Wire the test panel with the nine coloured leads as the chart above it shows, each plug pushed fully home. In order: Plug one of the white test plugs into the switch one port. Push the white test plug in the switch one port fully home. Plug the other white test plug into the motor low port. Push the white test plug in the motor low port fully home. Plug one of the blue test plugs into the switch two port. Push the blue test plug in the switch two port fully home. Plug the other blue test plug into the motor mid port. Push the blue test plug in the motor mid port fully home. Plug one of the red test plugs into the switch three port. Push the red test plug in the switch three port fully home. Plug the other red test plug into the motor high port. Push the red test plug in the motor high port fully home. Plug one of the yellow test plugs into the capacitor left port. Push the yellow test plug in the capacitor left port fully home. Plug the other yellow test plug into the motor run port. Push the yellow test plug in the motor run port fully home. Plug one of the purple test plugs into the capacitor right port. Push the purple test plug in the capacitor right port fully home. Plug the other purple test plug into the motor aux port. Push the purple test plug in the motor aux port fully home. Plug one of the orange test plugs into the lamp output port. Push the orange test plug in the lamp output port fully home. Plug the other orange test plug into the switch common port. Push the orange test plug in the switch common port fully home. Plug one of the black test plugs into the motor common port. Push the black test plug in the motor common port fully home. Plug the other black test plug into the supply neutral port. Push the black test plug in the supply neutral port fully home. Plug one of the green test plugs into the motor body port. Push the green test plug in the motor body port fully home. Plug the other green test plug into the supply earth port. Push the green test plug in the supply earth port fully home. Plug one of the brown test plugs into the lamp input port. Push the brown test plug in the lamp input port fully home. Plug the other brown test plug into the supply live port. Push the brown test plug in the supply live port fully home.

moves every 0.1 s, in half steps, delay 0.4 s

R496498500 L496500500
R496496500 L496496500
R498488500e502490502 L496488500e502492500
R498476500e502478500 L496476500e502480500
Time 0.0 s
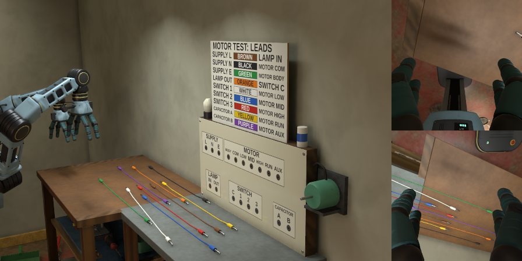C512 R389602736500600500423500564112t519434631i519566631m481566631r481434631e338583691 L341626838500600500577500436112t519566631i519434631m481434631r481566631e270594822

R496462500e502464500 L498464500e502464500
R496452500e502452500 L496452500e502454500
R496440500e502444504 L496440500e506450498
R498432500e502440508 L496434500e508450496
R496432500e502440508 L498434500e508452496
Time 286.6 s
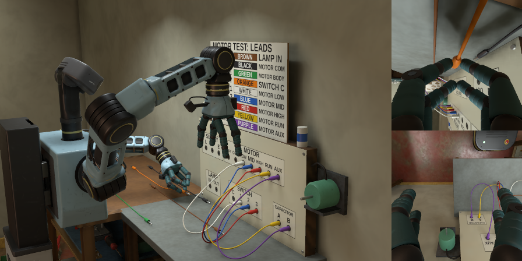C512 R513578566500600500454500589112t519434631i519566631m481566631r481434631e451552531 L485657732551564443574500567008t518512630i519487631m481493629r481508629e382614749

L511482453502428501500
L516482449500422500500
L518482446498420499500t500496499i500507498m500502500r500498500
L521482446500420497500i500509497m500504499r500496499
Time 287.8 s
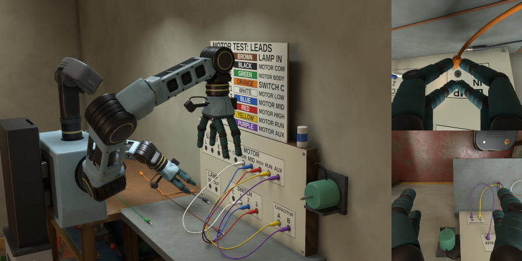C512 R513578565500600500454500589112t519434631i519566631m481566631r481434631e451552531 L492652714572567518476500597006t518511630i519488631m481494629r481506629e387615749

L538508513t500494497i500512495m500506497r500494497
L532508517t500493498i500513495m500508497r500492497
L525508517t500492497i500514494m500508496r500492496
L516504509
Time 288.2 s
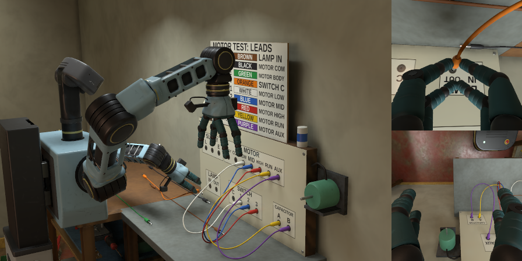C512 R514578565500600500454500589112t519434631i519566631m481566631r481434631e451552531 L498650711563566541445500583006t518511630i519488630m481494629r481506629e407620743

L506502505t500494498i500509496m500504498r500496498
Lt500497499i500505498m500501500r500499500
hold
Lm500501500r500499500
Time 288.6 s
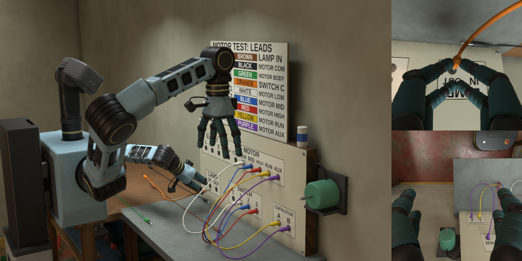C512 R513578565500600500454500589112t519434631i519566631m481566631r481434631e451552531 L503652713560566544441500581006t518511630i519489631m481494629r481506629e413621740

Li500506498
hold
hold
hold
L496498502
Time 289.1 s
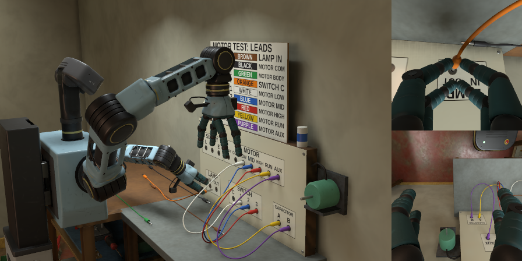C512 R513578565500600500454500589112t519434631i519566631m481566631r481434631e451552531 L504652714561566544441500581007t518511630i519488631m481493629r481507629e413621740

hold
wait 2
L506500505498502503500
L516498509497504508500
L522498511497504508500
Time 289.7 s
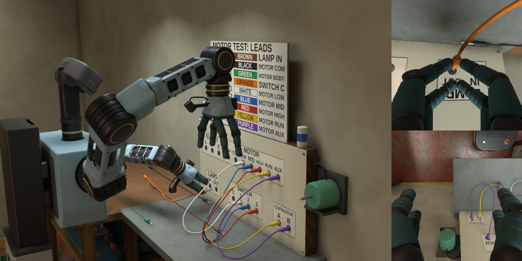C512 R513578565500600500454500589112t519434631i519566631m481566631r481434631e451552531 L504652714561566544441500581007t518511630i519488631m481493629r481507629e413621740

L523498513496502505500
L520498513
L519498512
L513498510503500492500
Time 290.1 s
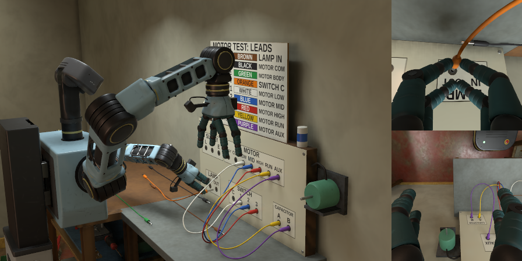C512 R513578565500600500454500589112t519434631i519566631m481566631r481434631e451552531 L505652715559568543442499582007t518511630i519488631m481493629r481507629e413621740

L508500506508500486500t500498499i500505498
Lt500499500i500502500m500501500r500499500
Lt500501500i500499500m500499500r500501500
L499498502501500496500t500503500i500496500m500497500r500503500
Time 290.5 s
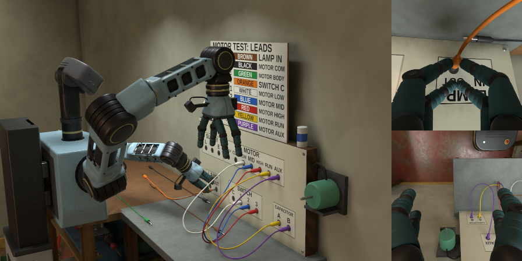C512 R513578565500600500454500589112t519434631i519566631m481566631r481434631e451552531 L509652717559570541443499582007t518511630i519488631m481493629r481507629e415620739

Lt500505500i500494500m500494500r500506500
Lt500507500i500493500m500491501r500509501
Lt500505500i500496500m500491501r500508501
Lr500506501
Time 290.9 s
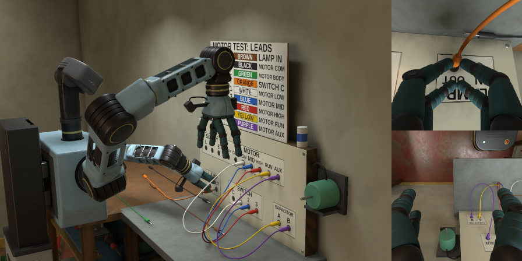C512 R513578565500600500454500589112t519434631i519566631m481566631r481434631e451552531 L510652717562565544443500582008t518512631i519487631m481493630r481508630e415621739

hold
hold
L497500500501500498500
L496500499506504492500m500499500
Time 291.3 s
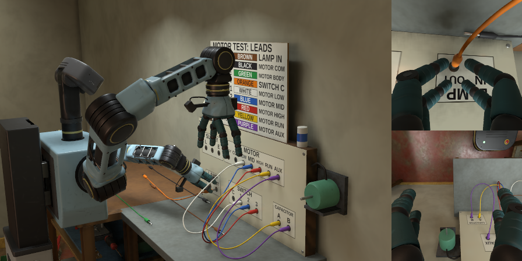C512 R513578565500600500454500589112t519434631i519566631m481566631r481434631e451552531 L510652717563564544443500582021t518519631i519481631m481484630r481516630e414621739

L492502497512508481500
L485506493516514472500
L479510491520516467500
L477506490520516467500
L479504491517514471500
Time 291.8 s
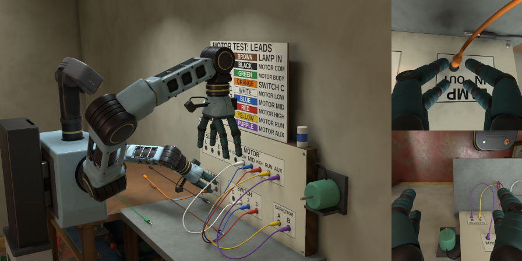C512 R514578565500600500454500589112t519434631i519566631m481566631r481434631e451552531 L510652717564563544443500582022t518519630i519481631m481482631r481518631e414621739

L485502493511510478500
hold
hold
hold
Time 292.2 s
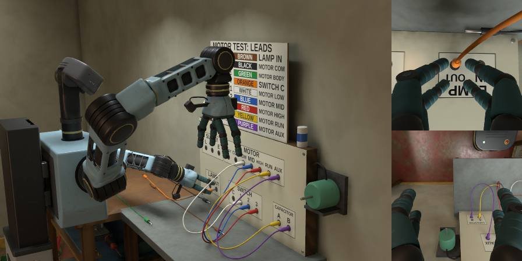C512 R513578565500600500454500589112t519434631i519566631m481566631r481434631e451552531 L508652716576547544450500587022t518519630i519481631m481481631r481518631e407624741

hold
L496500499503500492500t500496500i500504500m500504500r500496500e499498502
L491500498507500488500
L490500497508500483500i500504500m500504500r500496500
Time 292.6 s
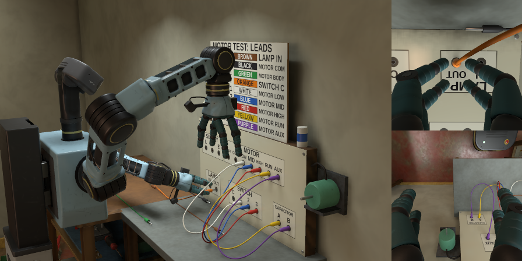C512 R513578565500600500454500589112t519434631i519566631m481566631r481434631e451552531 L506653715582538543454500589022t518519630i519481631m481481631r481518631e404626742

L490502497508500483500t500496500i500504500m500504500r500496500
L494500498508500483500i500504500m500504500r500496500
L494500498508500486500t500496500i500504500m500504500r500496500
L496500499506500489500t500496500i500504500m500504500r500496500
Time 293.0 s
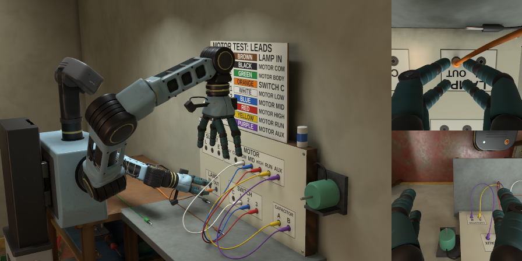C512 R513578565500600500454500589112t519434631i519566631m481566631r481434631e451552531 L506653715584533543454500589015t518516630i519484631m481484631r481515631e404626742

Li500504500m500504500r500496500
Lt500501500i500499500m500504500r500496500
L497500500501500498500m500504500r500496500
Lm500504500r500496500
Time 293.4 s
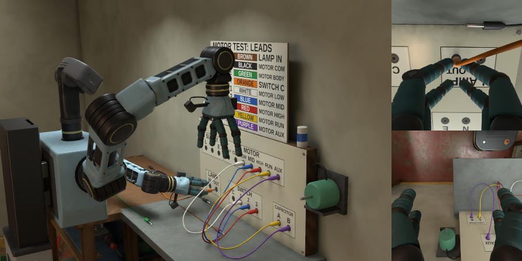C512 R513578565500600500454500589112t519434631i519566631m481566631r481434631e451552531 L505653715586524545454500589008t518512631i519488631m481488631r481511631e403628742

Lt500499500i500502499m500501500r500499500
Lt500490496i500517493m500514493r500486493
Lt500480490i500530483m500528482r500472482
Lt500475485i500537474m500535473r500465472
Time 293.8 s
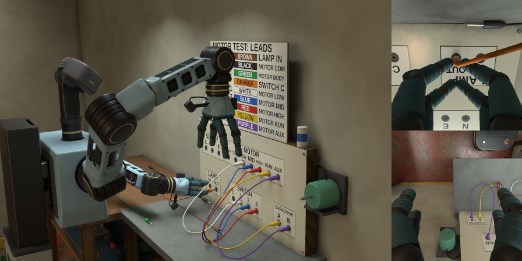C512 R513578565500600500454500589112t519434631i519566631m481566631r481434631e451552531 L505653715587521545454500589009t518512631i519487631m481492631r481507631e402628742

Lr500466473
L500498500
L505496504
L509496504
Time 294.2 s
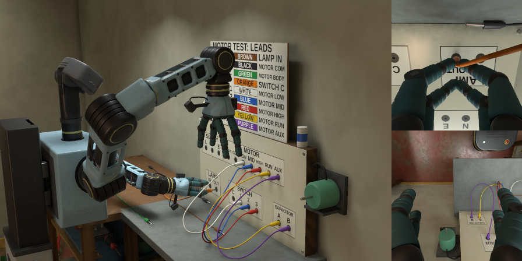C512 R513578565500600500454500589112t519434631i519566631m481566631r481434631e451552531 L505653714587521545454500589002t518510630i519491630m481495630r481505630e402628741

L515496507
L518498509
L522498511
L520498513
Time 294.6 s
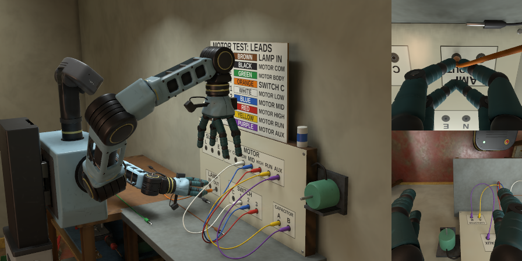C512 R513578565500600500454500589112t519434631i519566631m481566631r481434631e451552531 L505653715587521545454500589002t518509629i519491630m481495630r481504630e402628741

L522496514
L525498517
L528500516
L522500514
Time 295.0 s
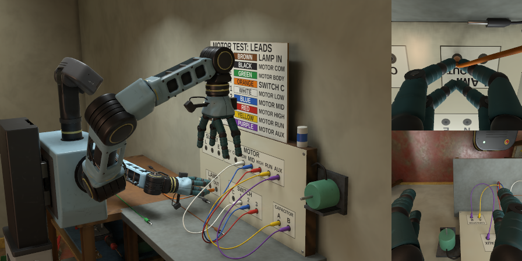C512 R513578565500600500454500589112t519434631i519566631m481566631r481434631e451552531 L508652715587522545454500589001t518509629i519491630m481495630r481504630e404628741

L514498511
L510498507t500480489i500531479m500530478r500470478
L502500504t500491495i500517490m500515490r500486490
L497500500t500505500i500497499m500494499r500507499
